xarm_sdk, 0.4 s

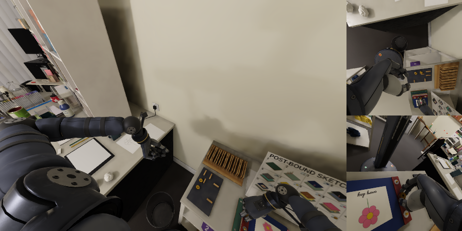R 408 -225 64, -2 -2 -100, -64 77 0, 14, tips 14 33 124, 23 62 125, 6 62 124, -10 43 56, -22 42 51. L 388 235 304, 33 -81 -49, 19 -45 87, 17, tips 15 -31 125, 24 -62 126, 6 -63 125, -10 -40 66, -21 -39 60. Base. Camera 125 41 808, 67 37 -64, 48 -88 0
right.set_servo_cartesian([408.1, -224.5, 64.1, -179.8, -1.4, -140.0])
right.set_gripper_position(121)
right.move_thumb(13.9, 33.3, 123.7)
right.move_index(23.4, 62.0, 125.4)
right.move_middle(5.8, 61.8, 124.1)
right.move_ring(-10.0, 42.8, 55.7)
right.move_little(-21.9, 41.7, 50.9)
left.set_servo_cartesian([388.1, 234.9, 304.5, 119.2, 0.0, 22.4])
left.set_gripper_position(147)
left.move_thumb(14.8, -30.9, 124.6)
left.move_index(24.0, -62.3, 125.6)
left.move_middle(6.4, -62.7, 125.0)
left.move_ring(-9.5, -40.3, 66.3)
left.move_little(-21.0, -38.8, 59.9)
base.move(0.0, 0.0, 0.0)

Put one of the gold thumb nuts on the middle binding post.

right.set_servo_cartesian([406.2, -224.2, 64.9, -179.9, -1.0, -190.3])
right.set_gripper_position(0)
right.move_thumb(15.5, 43.4, 120.5)
right.move_index(22.5, 56.3, 124.1)
right.move_middle(5.8, 56.0, 121.6)
right.move_ring(-10.2, 42.3, 56.2)
right.move_little(-21.5, 41.7, 50.9)
left.set_servo_cartesian([388.2, 235.2, 304.7, 119.2, 0.0, 22.4])
left.set_gripper_position(146)
left.move_thumb(15.5, -31.5, 123.8)
left.move_index(24.0, -62.2, 125.6)
left.move_middle(6.4, -62.8, 125.0)
left.move_ring(-9.5, -40.4, 66.4)
left.move_little(-20.8, -38.8, 59.9)
